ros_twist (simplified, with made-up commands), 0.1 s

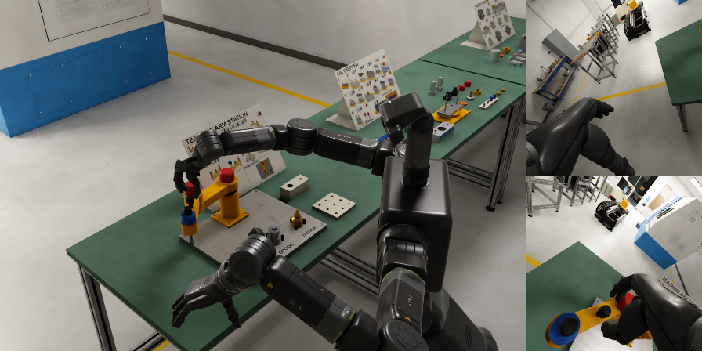R 666 -97 286, 0 0 -100, 87 -49 0, 46, tips 15 16 124, 24 77 125, 7 77 125, -10 40 66, -22 39 59. L 402 480 382, 0 0 -100, -100 1 0, 96, tips 15 12 123, 21 -106 124, 4 -106 125, -13 -107 122, -28 -104 102. Base. Camera 83 1227 1234, 21 -82 -53, -97 -23 -3

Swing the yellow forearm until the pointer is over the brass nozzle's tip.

right_twist: {linear: {x: 0.000, y: 0.000, z: 0.000}, angular: {x: 0.00, y: 0.00, z: 0.00}}
right_gripper: {position: 0.046}
right_thumb: {thumb_x: 0.000, thumb_y: 0.000, thumb_z: 0.000}
right_index: {index_x: 0.000, index_y: 0.000, index_z: 0.000}
right_middle: {middle_x: 0.000, middle_y: 0.000, middle_z: 0.000}
right_ring: {ring_x: 0.000, ring_y: 0.000, ring_z: 0.000}
right_little: {little_x: 0.000, little_y: 0.000, little_z: 0.000}
left_twist: {linear: {x: -0.001, y: -0.003, z: 0.002}, angular: {x: 0.00, y: 0.00, z: 0.00}}
left_gripper: {position: 0.096}
left_thumb: {thumb_x: 0.000, thumb_y: 0.000, thumb_z: 0.000}
left_index: {index_x: 0.000, index_y: 0.000, index_z: 0.000}
left_middle: {middle_x: 0.000, middle_y: 0.000, middle_z: 0.000}
left_ring: {ring_x: 0.000, ring_y: 0.000, ring_z: 0.000}
left_little: {little_x: 0.000, little_y: 0.000, little_z: 0.000}
cmd_vel: {linear: {x: 0.000, y: 0.000}, angular: {z: 0.00}}
